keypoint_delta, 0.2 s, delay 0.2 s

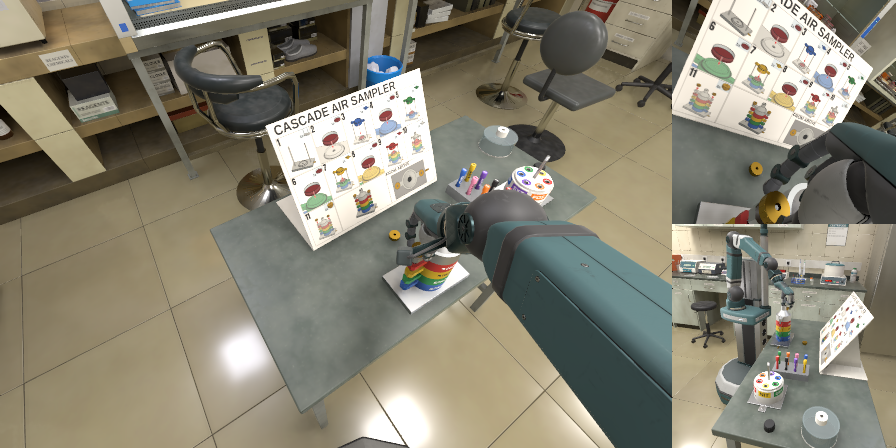R 145 446 296, 0 100 0, -2 0 100, 4, tips 3 33 125, 27 60 125, 7 44 70. Base. Head 70 52. Camera 1422, 0 79 62, 100 0 0

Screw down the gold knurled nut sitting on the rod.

R500500500500500504500500495t515514494i492489494m500500499 B500500500
